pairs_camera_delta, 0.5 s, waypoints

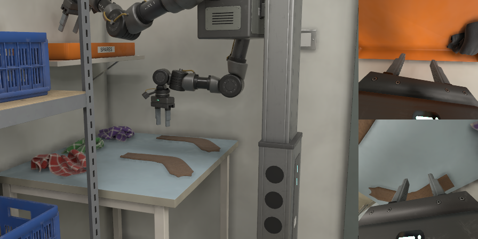R -73 16 1877, 2 98 18, -70 -12 71, 50. L -455 -371 1707, -44 81 38, -56 9 -83, 66. Base. Camera 1236, -1 -98 -18

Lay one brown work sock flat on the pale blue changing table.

R: position x=+0 y=+0 z=-2 rotation rx=+0.1 ry=+0.0 rz=+0.0 | L: position x=-1 y=+0 z=-2 rotation rx=+0.1 ry=+0.0 rz=+0.0 | base forward=+0 left=+0 turn_left=-7.6
